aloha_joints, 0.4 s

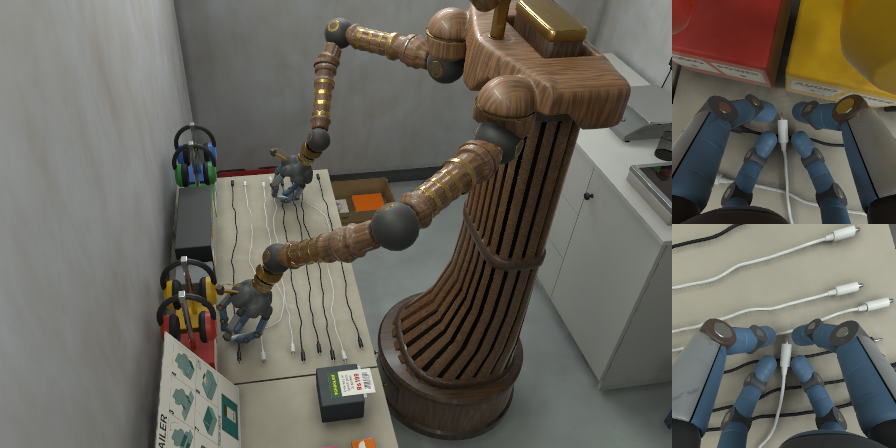R joints 52 92 -132 120 30 -59 -114, 650 -302 32, 51 -12 -85, -76 -54 -37, 32, tips 0 -26 179, 26 0 179, 0 26 179, -26 0 179. L joints 44 91 -127 90 50 -43 -140, 838 358 33, 51 12 -85, 74 -56 37, 33, tips 0 26 179, 26 0 178, 0 -26 179, -26 0 179. Torso joints 416. Base. Camera 723 1539 1381, -12 -76 -63, -99 15 1
[0.770, 1.584, -2.214, 1.564, 0.878, -0.744, -2.436, 0.17, 0.000, 0.026, 0.179, 0.026, 0.000, 0.178, 0.000, -0.026, 0.179, -0.026, 0.000, 0.179, 0.900, 1.604, -2.296, 2.102, 0.525, -1.037, -1.994, 0.16, 0.000, -0.026, 0.179, 0.026, 0.000, 0.179, 0.000, 0.026, 0.179, -0.026, 0.000, 0.179, 0.416, 0.000, 0.000, 0.000]

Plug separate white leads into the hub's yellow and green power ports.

[0.886, 1.493, -2.198, 1.734, 0.392, -0.866, -2.175, 0.18, 0.000, 0.026, 0.179, 0.027, 0.000, 0.179, 0.000, -0.027, 0.179, -0.027, 0.000, 0.179, 0.943, 1.510, -2.373, 2.206, 0.164, -1.234, -1.866, 0.17, 0.000, -0.026, 0.179, 0.026, 0.000, 0.179, 0.000, 0.026, 0.179, -0.027, 0.000, 0.179, 0.416, 0.000, 0.000, 0.000]
